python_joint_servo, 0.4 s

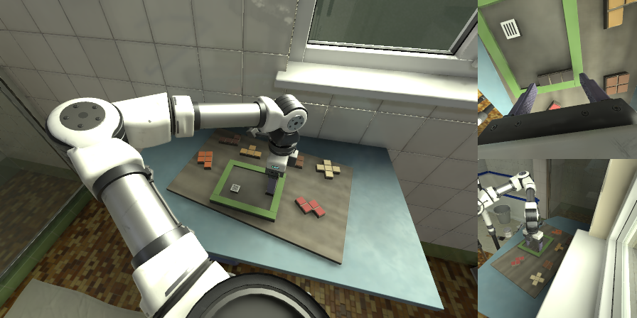R joints -61 107 92 122 77 80 37, 647 -4 65, 0 1 -100, 99 -12 0, 83. Torso joints 543. Base. Camera 248 17 555, 67 15 -73, 21 -98 0
arm.servo_j([-1.059, 1.863, 1.609, 2.131, 1.344, 1.396, 0.645])
arm.gripper.move(0.083)
torso.move(0.543)
base.move(0.000, 0.000, 0.000)

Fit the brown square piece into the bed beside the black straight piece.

arm.servo_j([-0.840, 1.848, 1.643, 1.857, 1.322, 1.437, 0.691])
arm.gripper.move(0.063)
